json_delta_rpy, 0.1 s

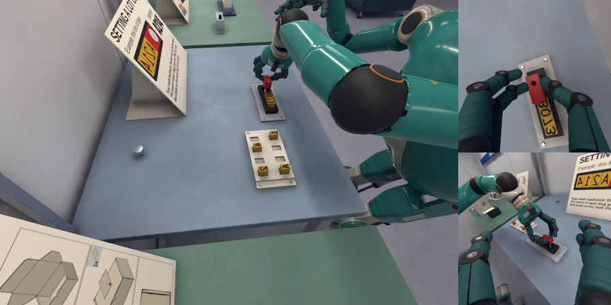R 454 -217 230, 41 88 -23, 85 -46 -23, 126, tips 0 -75 146, 12 74 147, -12 74 147. L 528 -101 79, 16 -50 -85, -98 5 -21, 21, tips 0 17 146, 12 -27 146, -12 -16 146. Base. Camera 545 587 495, 10 -63 -77, -99 -16 0

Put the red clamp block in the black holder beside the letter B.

{"left": {"position": {"x": 0.0, "y": 0.1, "z": -4.3}, "rotation": {"roll": 0.7, "pitch": 0.1, "yaw": -0.2}, "grip": 0.04}}
